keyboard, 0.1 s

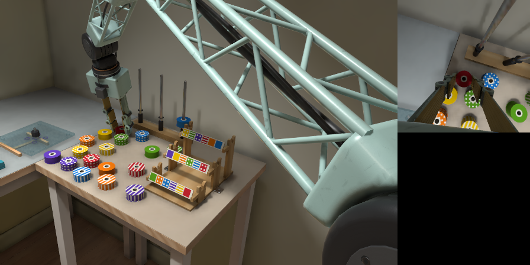R -256 563 1140, 11 96 24, 92 0 -40, 49. Base. Camera 596, 3 44 90, 100 -7 0

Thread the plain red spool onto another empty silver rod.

> r3 x3
